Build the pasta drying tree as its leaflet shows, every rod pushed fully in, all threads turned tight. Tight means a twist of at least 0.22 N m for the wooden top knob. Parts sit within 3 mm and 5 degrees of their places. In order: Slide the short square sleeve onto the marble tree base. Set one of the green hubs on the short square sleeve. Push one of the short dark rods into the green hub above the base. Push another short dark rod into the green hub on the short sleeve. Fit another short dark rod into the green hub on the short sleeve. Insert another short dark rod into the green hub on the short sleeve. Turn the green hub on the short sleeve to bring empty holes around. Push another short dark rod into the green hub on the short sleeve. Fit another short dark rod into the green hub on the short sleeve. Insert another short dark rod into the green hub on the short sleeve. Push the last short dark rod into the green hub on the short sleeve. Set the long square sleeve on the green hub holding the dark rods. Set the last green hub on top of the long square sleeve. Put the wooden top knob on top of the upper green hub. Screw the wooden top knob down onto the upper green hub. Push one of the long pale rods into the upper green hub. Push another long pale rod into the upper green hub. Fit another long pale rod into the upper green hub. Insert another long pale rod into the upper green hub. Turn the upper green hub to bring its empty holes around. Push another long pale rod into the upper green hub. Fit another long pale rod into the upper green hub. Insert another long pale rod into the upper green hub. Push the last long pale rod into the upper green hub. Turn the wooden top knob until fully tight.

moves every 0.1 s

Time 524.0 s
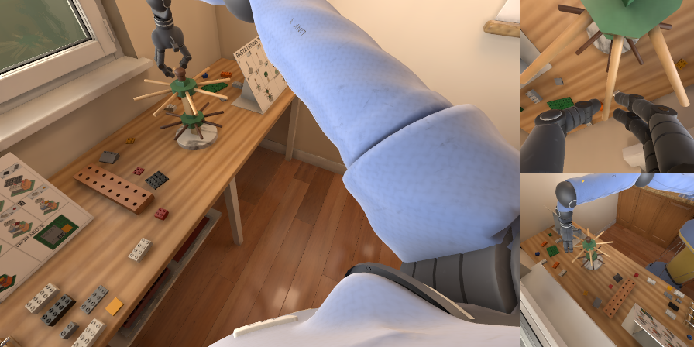C549 R411608487488597521412500452021t500478676i515521678m485521678e493519385

hold
hold
hold
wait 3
R501490498
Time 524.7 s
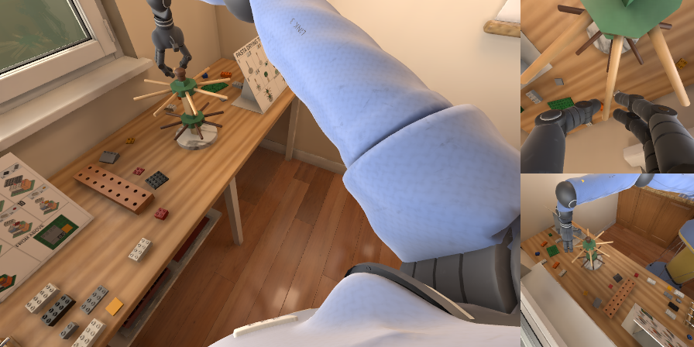C549 R411608487488597521412500452021t500478676i515521678m485521678e493519385

R501480498500501500500
R502469498500502500500
R505466497500504500500
R516478498499513499500
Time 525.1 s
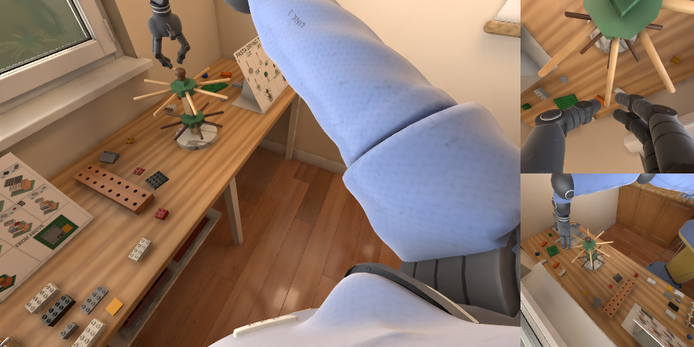C549 R412596487489597521411500455021t500478676i515521678m485521678e492514383

R527493499499523499500e501497500
R532503500499528499500e510498503
R534503500499529499500e509498502
R531503499500527500500e505500503
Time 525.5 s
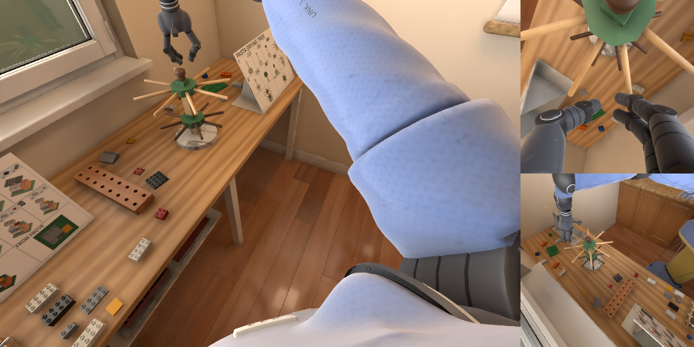C549 R425596488498597522400500492021t500478676i515521678m485521678e498510385

R528502499501525499500e504504502
R524502499501522499500e500505501
R520502499501518500500e498504502
R514504498500512500500e497506501
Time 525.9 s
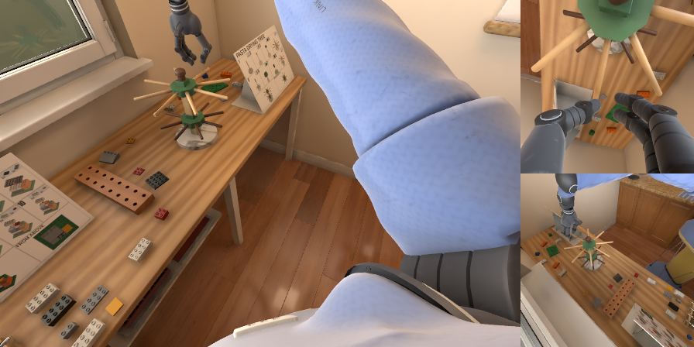C549 R436597489506597523403500525021t500478676i515521678m485521678e503508386

R508506498500507500500
R503506498
R501504498500501499500
R500501498
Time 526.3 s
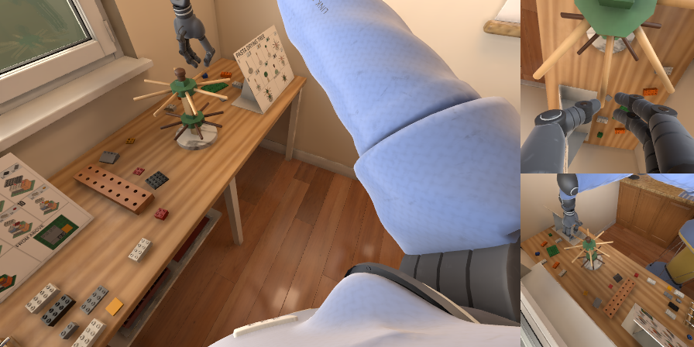C549 R438600489507597523405500531021t500478676i515521678m485521678e504509387

hold
hold
hold
R500499498
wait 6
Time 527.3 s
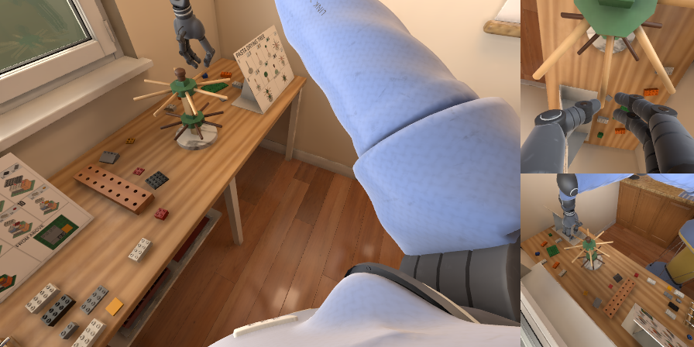C549 R438600489508597522405500532021t500478676i515521678m485521678e503510387

R500498499
hold
hold
hold
R503503497
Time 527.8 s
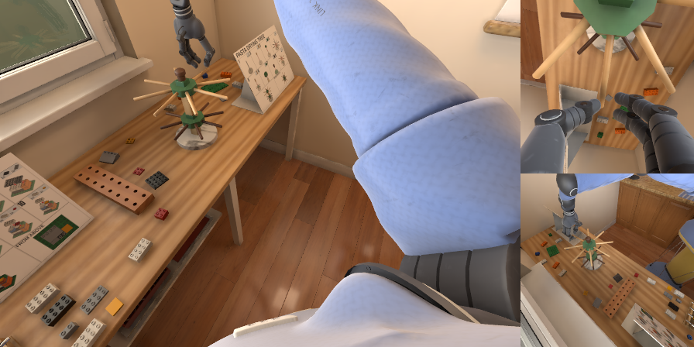C549 R438600489508597522405500532021t500478676i515521678m485521678e503510387

R506507496501500500500
R506510496
R504511497
R501511497
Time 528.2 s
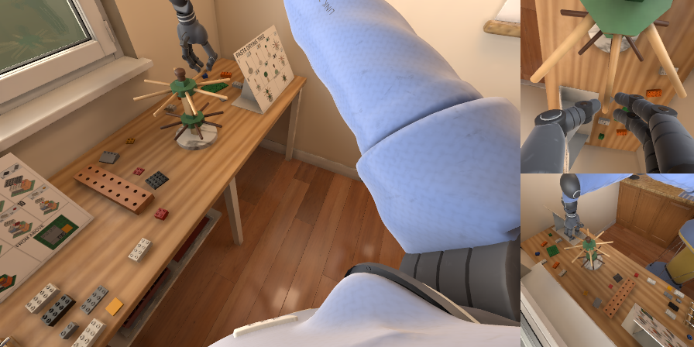C549 R440604488508597523405500532021t500478676i515521678m485521678e508511389

R500509498
R498503499500499500500
R496499500500497500500
R496498500500496500500
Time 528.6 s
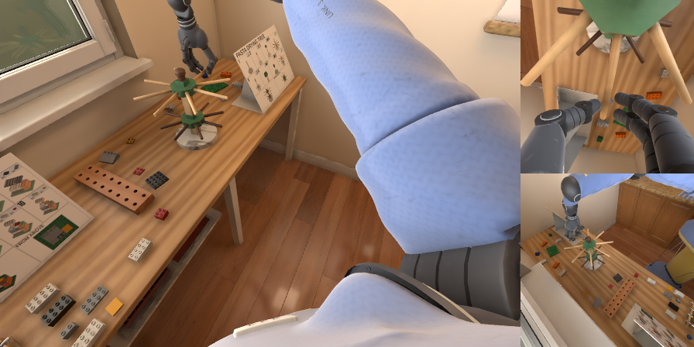C549 R440608488507597523404500530021t500478676i515521678m485521678e508512389

R496499500500497500500
R497499499500497500500
R497498499
R498498499501499500500
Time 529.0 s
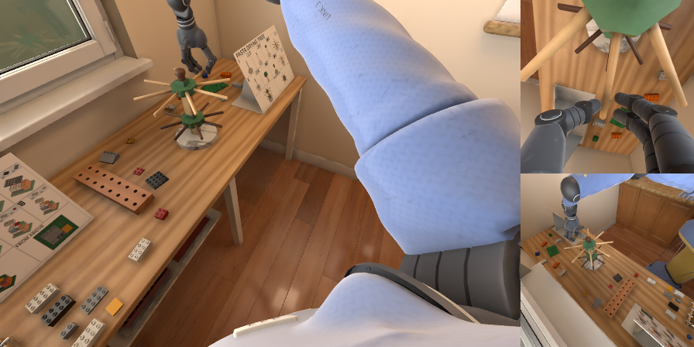C549 R438608489506597523403500526021t500478676i515521678m485521678e507513389

R498498498501499500500
R500498498500499500500
hold
R502499497500502500500
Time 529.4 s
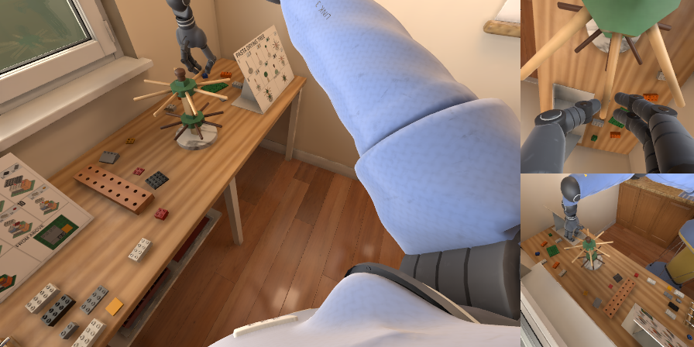C549 R438608489506597524403500524021t500478676i515521678m485521678e507513389

R504499497500504500500
R504498497500503500500
hold
hold
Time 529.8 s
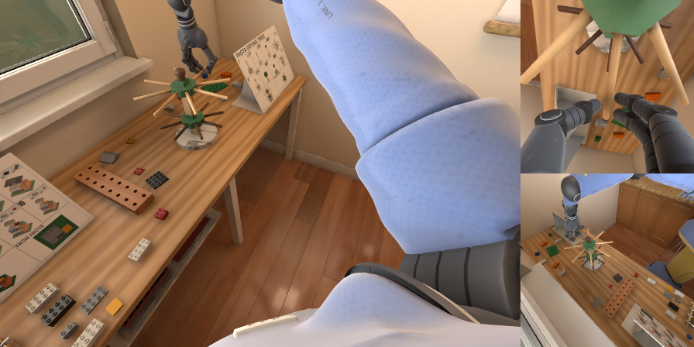C549 R439608489507597523404500528021t500478676i515521678m485521678e508512389

hold
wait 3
R501499498500501500500
R502499498500502500500
hold
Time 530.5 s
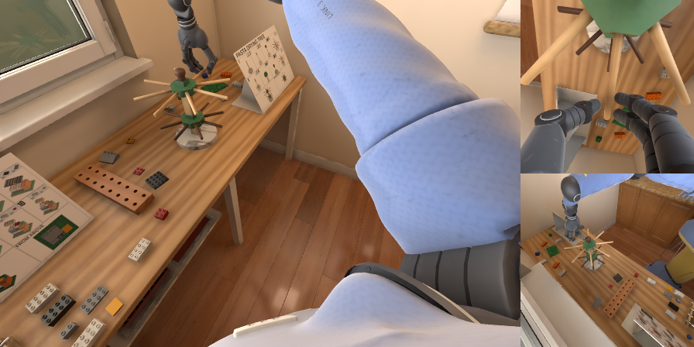C549 R440608489507597523404500530021t500478676i515521678m485521678e508513389

R501498497500501500500
R501498497501502500500
R502498498
hold
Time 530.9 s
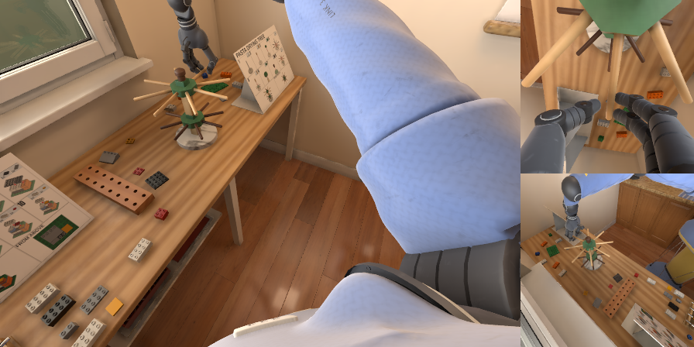C549 R440608488508597524405500531021t500478676i515521678m485521678e509512389

R500498498
R497499499500498500500
R495499500500496500500
R496498499
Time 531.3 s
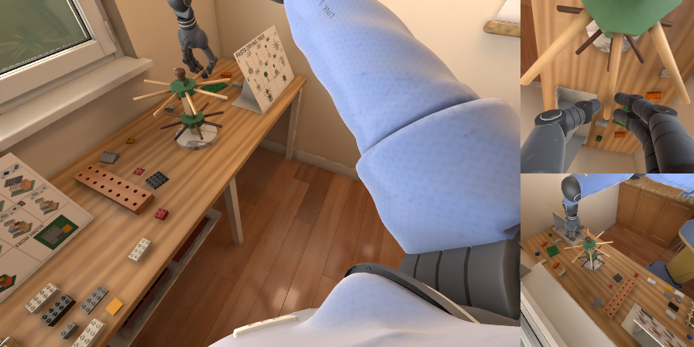C549 R439608489507597524404500529021t500478676i515521678m485521678e508513389

R499498498500499500500
R500498498
hold
hold
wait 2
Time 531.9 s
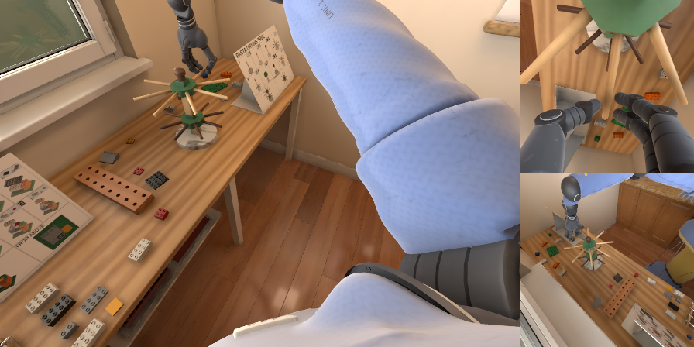C549 R439608489507597524404500528021t500478676i515521678m485521678e508512389

R500490498t500491500i500509500m500509500
R500481498t500482500i500517500m500517500
R500470497t500482500i500518500m500518500
R499463493500497500500e490484493
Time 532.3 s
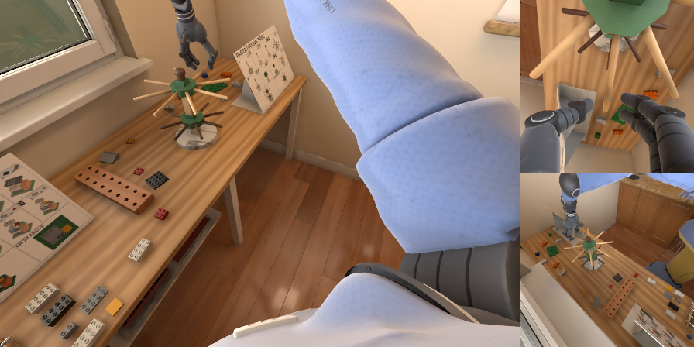C549 R439601488506597524404500528049t500463676i515535678m485535678e508509388

R496464479499488498500
R493468465498478497500e518467493
R493471458498474497500e523461491
R493473456498472497500e522464490
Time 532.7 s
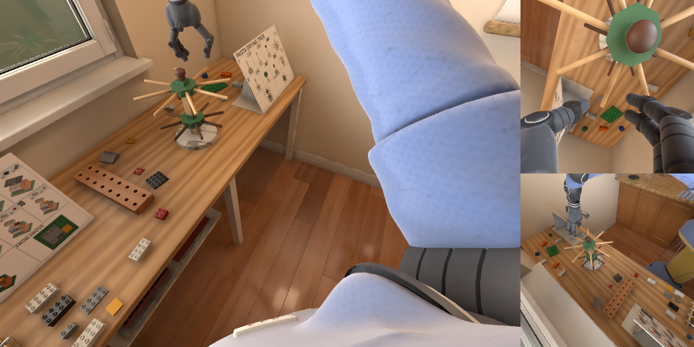C549 R437588479504597524400502505060t500458676i515540678m485540678e517492384

R493474456498472497500e521470490
R492475456498472497500
R492475458498473497500
R493477461499475498500
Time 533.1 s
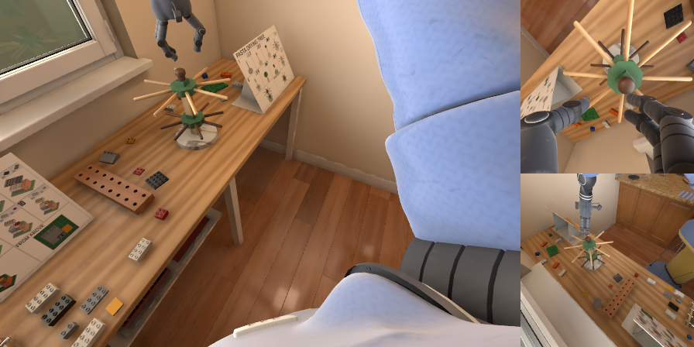C549 R433577460498597523407507463060t500458676i515541678m485540678e527478379

R493480467499479498500
R494483473499483498500
R495488479499487499500
R497491485500491500500
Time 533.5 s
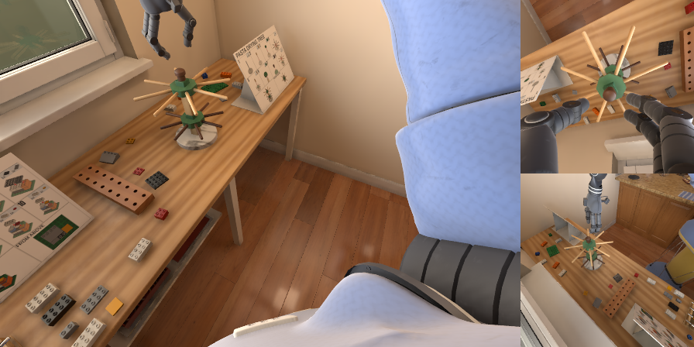C549 R431568446494597522424509436060t500458676i515541678m485540678e532471376

R498495490500495500500
R498497494500497499500e497498498
hold
hold
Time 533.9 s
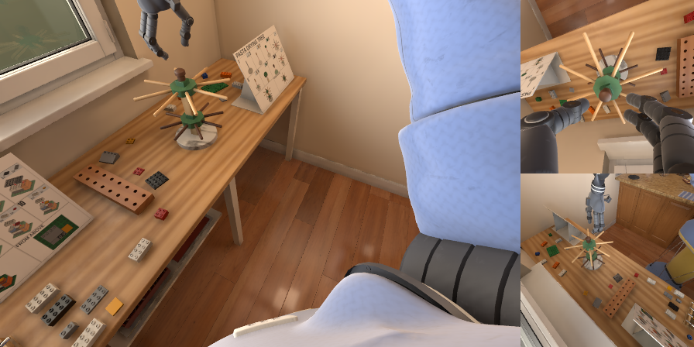C549 R430568443493597522427510432060t500458676i515541678m485540678e532470375

hold
hold
R500498498
hold
hold
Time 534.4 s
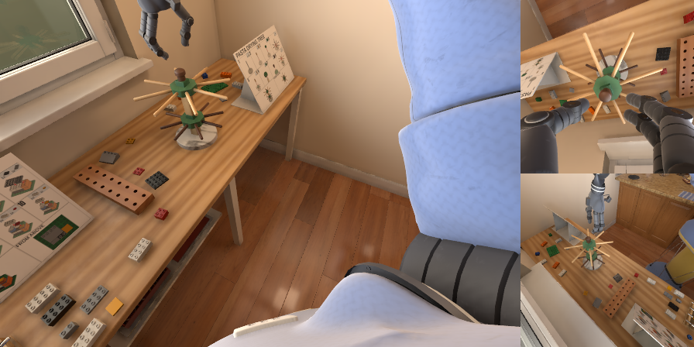C549 R430567443493597521427510432060t500458676i515541678m485540678e532469375

hold
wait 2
R499491499t500508500i500492500m500492500
R501485498t500512500i500488500m500488500
R508490497498497499500t500512500i500488500m500488500
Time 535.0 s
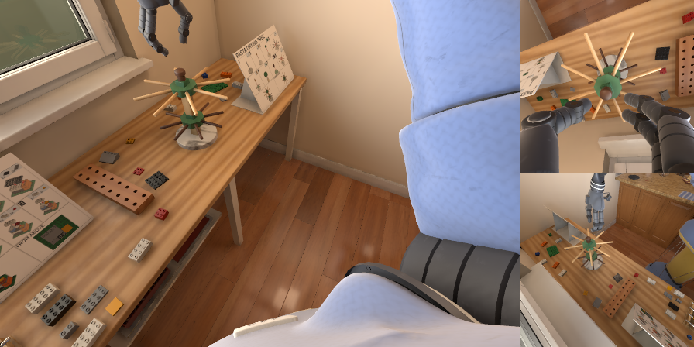C549 R430564443493597522427510432048t500464677i515535678m485534678e533468374

R516503497497493498500t500512500i500488500m500488500
R524520498496490497500t500502500i500498500m500498500
R531533497494488496500t500509497i500493498m500493498e516513510
R534540496493486495500t500504500i500495500m500495500e517515511
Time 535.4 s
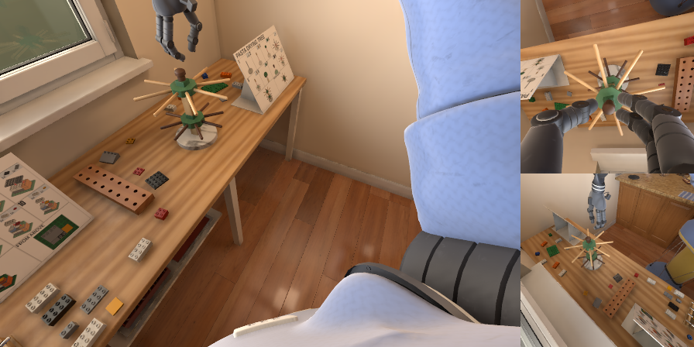C549 R440572443495599514438508422030t500474676i515526678m485526678e539470376

R534540496493486496500t500508498i500494499m500494499e517516512
R531537495494487497500t500499502i500500501m500499501
R528533496495488497500t500502500i500498500m500498500
R524528496495489497500t500508497i500493498m500493498
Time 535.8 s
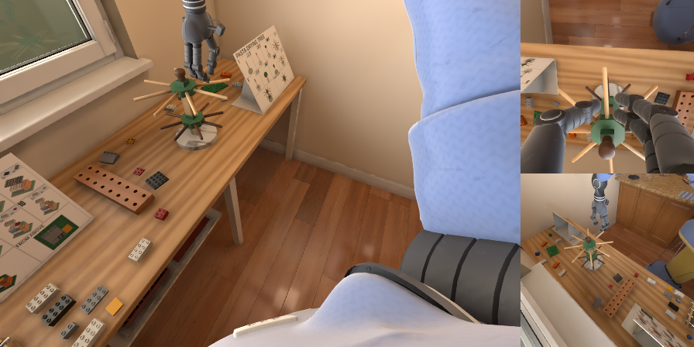C549 R454590441498600505456503410021t500478676i515522678m485521678e547477380

R519522497496492498500t500501500i500499500m500499500
R512517498497495499500t500497502i500501501m500502501
R506514498
R502509498500499500500t500497501
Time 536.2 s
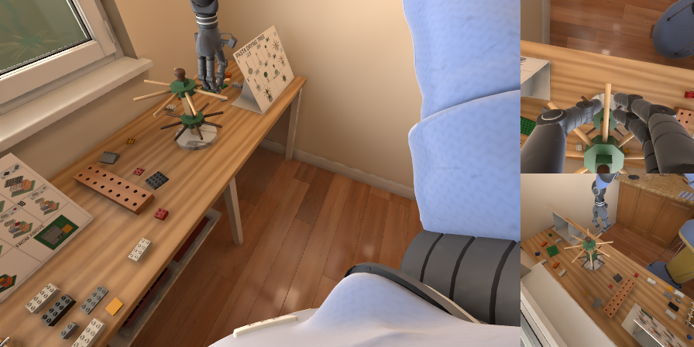C549 R460599440500600500464500407019t500479677i515520678m485520678e550481383

R500504498
hold
hold
hold
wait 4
